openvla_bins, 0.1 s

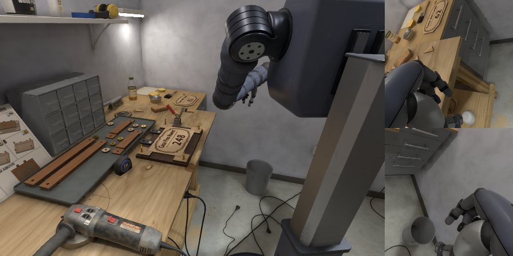R 569 -184 1287, 3 88 48, -45 -42 79, 18, tips 15 24 125, 15 69 126, 6 44 74, -9 40 66, -21 39 60. L 297 -140 1170, -9 91 41, 45 41 -79, 17, tips 15 -24 124, 15 -69 125, 7 -44 75, -10 -41 66, -22 -40 59. Base. Camera 586, 4 -89 -45

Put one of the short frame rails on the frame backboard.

128 128 128 128 128 128 47 128 128 128 128 128 128 128 128 128 128 128 128 128 128 128 127 128 128 128 128 128 46 128 128 128 128 128 128 128 128 128 128 128 128 128 128 128 143 128 138
